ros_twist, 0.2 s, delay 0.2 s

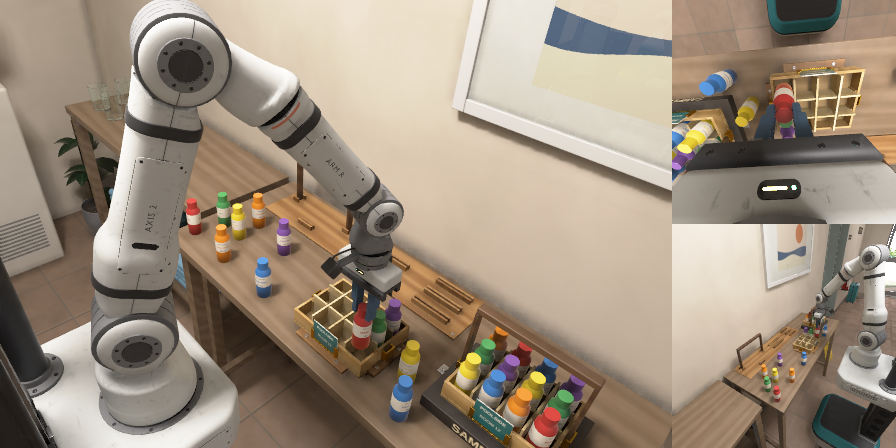R 414 -143 150, 0 -1 -100, -1 100 -1, 23. Base. Camera -86 -542 793, 58 57 -58, 73 -69 6

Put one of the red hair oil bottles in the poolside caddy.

twist: {linear: {x: 0.001, y: -0.001, z: -0.080}, angular: {x: 0.00, y: 0.00, z: 0.00}}
gripper: {position: 0.018}
cmd_vel: {linear: {x: 0.000, y: 0.000}, angular: {z: 0.00}}
